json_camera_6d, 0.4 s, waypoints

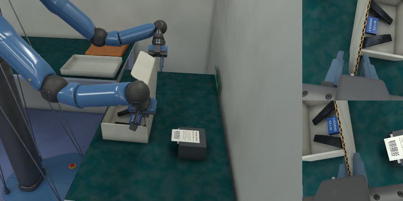R -22 50 1028, 8 33 94, 99 7 -11, 7. L 28 -157 1346, -8 99 -8, -99 -7 11, 34. Base. Camera 802, 0 -84 -55
{"right": {"position": [-0.022, 0.050, 1.028], "rotation": [0.105, -0.942, 0.318, 0.991, 0.073, -0.111], "gripper": 0.007}, "left": {"position": [0.028, -0.157, 1.346], "rotation": [-0.104, -0.090, -0.990, -0.991, -0.069, 0.111], "gripper": 0.034}, "base": [0.000, 0.000, 0.000]}

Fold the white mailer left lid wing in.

{"right": {"position": [-0.026, 0.050, 1.028], "rotation": [0.153, -0.938, 0.312, 0.981, 0.106, -0.162], "gripper": 0.005}, "left": {"position": [0.024, -0.157, 1.346], "rotation": [-0.056, -0.095, -0.994, -0.998, -0.037, 0.060], "gripper": 0.024}, "base": [0.000, 0.000, 0.000]}
